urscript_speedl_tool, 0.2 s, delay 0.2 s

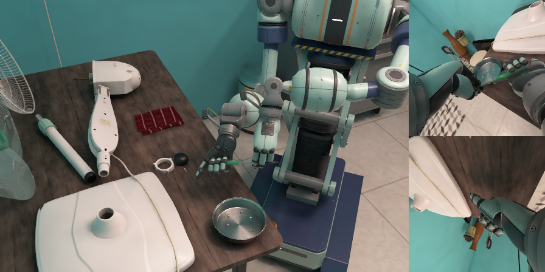R 10 852 863, -34 -19 -92, 3 98 -21, 0, tips 67 94 80, 22 40 62, 5 37 60, -12 34 54. L 152 850 899, 0 100 1, 18 0 98, 0, tips 16 -50 121, 24 -53 126, 5 -46 121, -10 -40 61. Camera 982, 0 64 77, 100 0 0

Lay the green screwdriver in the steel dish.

speedl(in_tool([0.002, 0.000, -0.002, 0.00, 0.00, 0.00]), a=5) # right
rq_move(255) # right
set_thumb([0.000, 0.000, 0.000]) # right
set_index([-0.001, 0.016, 0.012]) # right
set_middle([0.000, 0.010, 0.022]) # right
set_ring([0.000, 0.021, 0.026]) # right
speedl(in_tool([0.000, 0.000, 0.000, 0.00, 0.00, 0.00]), a=5) # left
rq_move(255) # left
set_thumb([-0.001, 0.001, 0.002]) # left
set_index([0.001, -0.004, 0.007]) # left
set_middle([0.005, -0.024, 0.023]) # left
set_ring([0.000, -0.003, -0.007]) # left
